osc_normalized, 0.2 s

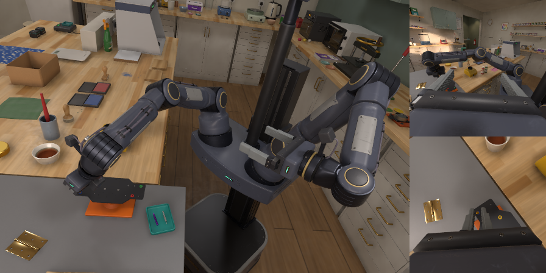R 686 -118 90, 16 -47 -87, -95 -32 0, 15. L 358 216 341, 7 -100 -7, -100 -6 -3, 110. Camera 848 453 702, -62 -52 -59, -71 69 14

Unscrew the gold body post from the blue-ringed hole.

[-0.002, 0.001, -0.002, -0.005, -0.009, -0.035, 1.00, 0.000, 0.000, 0.000, 0.000, 0.000, 0.000, -1.00]
